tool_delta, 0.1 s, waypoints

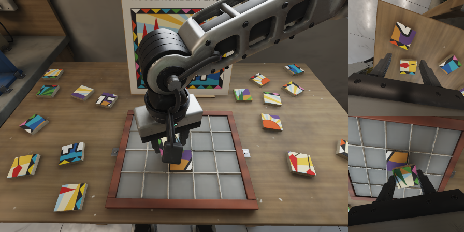R -9 322 167, 0 100 -1, -95 0 -32, 51. L -413 327 115, 1 100 1, -4 -1 100, 66. Base. Head -1 53. Camera 387, 0 80 61, 100 0 0

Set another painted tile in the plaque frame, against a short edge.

R496563509500500525494 L539485509500501521500 B500500500 E500499
